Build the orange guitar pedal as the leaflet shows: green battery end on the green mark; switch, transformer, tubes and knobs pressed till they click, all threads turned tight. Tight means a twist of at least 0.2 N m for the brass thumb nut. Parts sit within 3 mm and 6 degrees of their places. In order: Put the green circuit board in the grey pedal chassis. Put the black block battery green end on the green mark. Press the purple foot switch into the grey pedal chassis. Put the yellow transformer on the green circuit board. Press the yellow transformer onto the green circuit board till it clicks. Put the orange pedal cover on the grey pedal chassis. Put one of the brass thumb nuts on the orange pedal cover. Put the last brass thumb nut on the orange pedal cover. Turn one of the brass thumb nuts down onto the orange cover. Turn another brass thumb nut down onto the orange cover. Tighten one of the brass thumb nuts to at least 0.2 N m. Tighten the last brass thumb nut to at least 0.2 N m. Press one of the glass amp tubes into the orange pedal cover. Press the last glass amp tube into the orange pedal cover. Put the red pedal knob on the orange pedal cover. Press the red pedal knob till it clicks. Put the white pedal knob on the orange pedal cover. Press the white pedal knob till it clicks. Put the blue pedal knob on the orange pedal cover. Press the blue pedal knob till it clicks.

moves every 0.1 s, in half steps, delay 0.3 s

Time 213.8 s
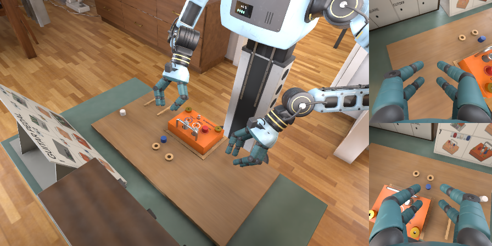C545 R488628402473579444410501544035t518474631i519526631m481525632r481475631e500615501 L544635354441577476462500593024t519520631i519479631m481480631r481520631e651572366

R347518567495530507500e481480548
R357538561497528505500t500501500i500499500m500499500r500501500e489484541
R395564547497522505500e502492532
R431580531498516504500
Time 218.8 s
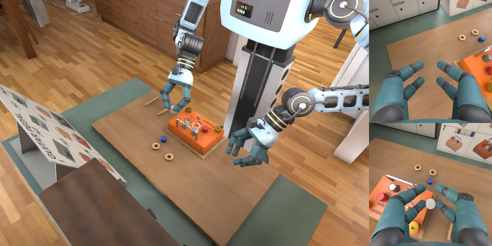C545 R495634405474574438407500538016t518484631i519516631m481517631r481483631e504616512 L544635354441577476462500593024t519520631i519479631m481480631r481520631e650572366

R547510491r500505498
R523506497499494498500
hold
Rm500494499
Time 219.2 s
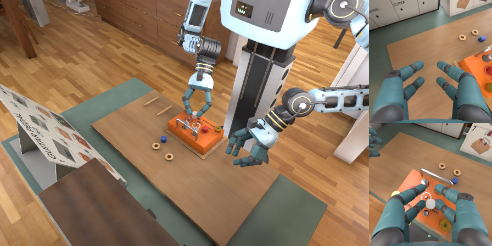C545 R516635400483574435403499524016t518484631i519516631m481517631r481483631e510618507 L544635354441577476462500593024t519520631i519479631m481480631r481520631e650572366

hold
Rm500494498
hold
hold
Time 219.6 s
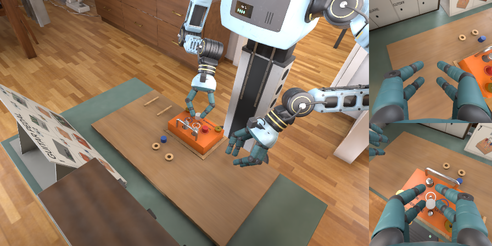C545 R518636399485574434402500522016t518484631i519516631m481517631r481483631e511618507 L544635354441577476462500593024t519520631i519479631m481480631r481520631e650572366

hold
R497500492r500506499
R495502484
R494504477
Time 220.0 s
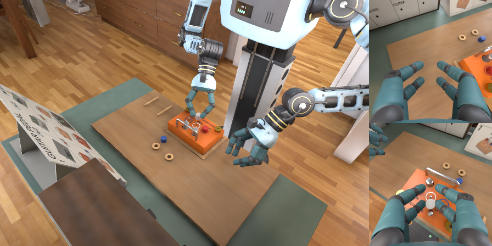C545 R518636399485574434402500522016t518484631i519516631m481516631r481483631e511618507 L544635354441577476462500593024t519520631i519479631m481480631r481520631e650572366

R494504477
R496504482r500507498
R498504491m500494498
R499506498
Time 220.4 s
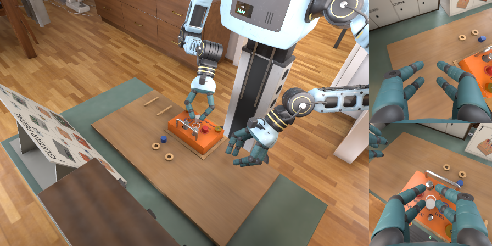C545 R517637397485574435402500522016t518484631i519516631m481516631r481483632e511618505 L544635354441577476462500593024t519520631i519479631m481480631r481520631e650572366

R500506503
R500508503
R500510503
R500510503r500507497
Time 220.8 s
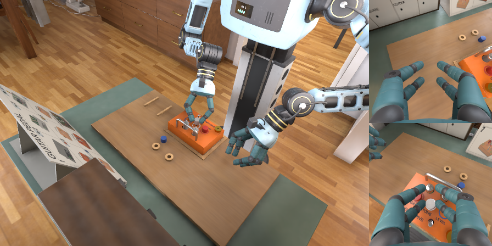C545 R517637395485574434402500522016t518484631i519516631m481516631r481483632e511619503 L544635354441577476462500593024t519520631i519479631m481480631r481520631e650572366

R500510503
R500508503
hold
Rr500507498
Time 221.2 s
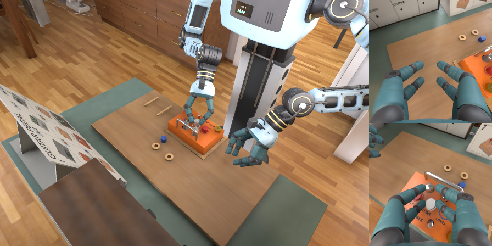C545 R517639395485574434402500522016t518484631i519516631m481516631r481483631e511619503 L544635354441577476462500593024t519520631i519479631m481480631r481520631e650572366

hold
hold
Rt500493500i500507500m500501498r500500498
Rm500503498r500499498
Rm500503499r500498499
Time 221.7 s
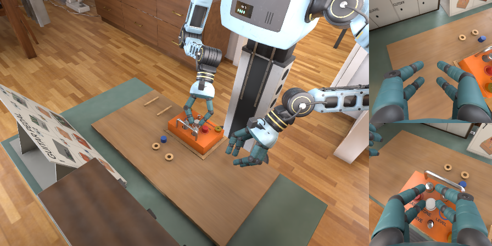C545 R517640395485574434402500522016t518484631i519516631m481517631r481483631e511619504 L544635354441577476462500593024t519520631i519479631m481480631r481520631e650572366

Rm500503500r500497500
Rm500503501r500496501
Rm500503501r500496501
Rr500497501
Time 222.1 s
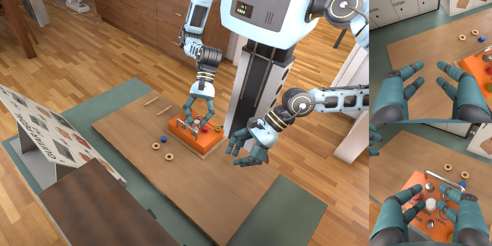C545 R517640395485574434402500522029t518477631i519523631m481519630r481482630e511619504 L544635354441577476462500593024t519520631i519479631m481480631r481520631e650572366

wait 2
R500490503
R500480503
R500474503
R501476502
hold
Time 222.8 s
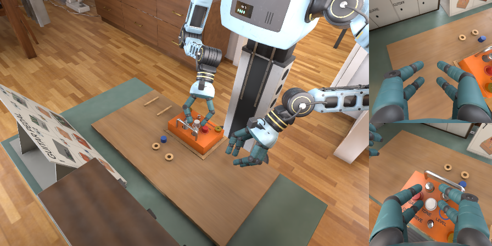C545 R517640395485574434402500522030t518477631i519523631m481522631r481478631e511619504 L544635354441577476462500593024t519520631i519479631m481480631r481520631e650572366

R501490502
hold
Rt500505500i500494500m500496500r500505500
hold
